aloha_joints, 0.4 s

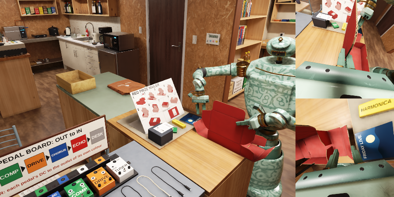R joints 82 56 -73 103 114 -91 67, 524 -241 116, 15 30 -94, 9 -95 -29, 39. L joints 64 28 -37 84 123 -89 -21, 581 72 204, 9 -86 -51, -100 -10 0, 3. Torso joints 288. Base. Camera 1557 582 814, -53 -74 -42, -81 58 -2
[1.121, 0.490, -0.648, 1.465, 2.143, -1.561, -0.370, 0.02, 1.431, 0.979, -1.277, 1.792, 1.995, -1.581, 1.168, 0.35, 0.288, 0.000, 0.000, 0.000]

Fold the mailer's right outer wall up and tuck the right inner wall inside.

[1.112, 0.489, -0.648, 1.460, 2.143, -1.559, -0.376, 0.00, 1.360, 1.039, -1.301, 1.737, 1.871, -1.573, 1.056, 0.63, 0.287, 0.000, 0.000, 0.000]
